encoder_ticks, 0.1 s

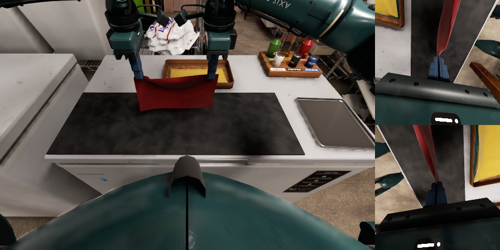R joints 93 20 -80 82 -88 102 153, 500 -69 1017, 0 0 -100, 100 -2 0, 2. L joints 112 30 -108 88 -70 85 143, 501 137 1017, 0 0 -100, -100 1 0, 2. Torso joints 367. Base. Head 0 52. Camera 104 -1 1288, 61 0 -79, 0 -100 0
3110,2281,1142,2984,1044,3208,3794,2,3327,2390,824,3044,1247,3020,3677,2,367,0,0,2048,2047,2640

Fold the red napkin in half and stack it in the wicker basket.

3110,2279,1141,2983,1044,3209,3794,0,3327,2391,824,3045,1247,3019,3676,0,367,0,-22,2048,2048,2640
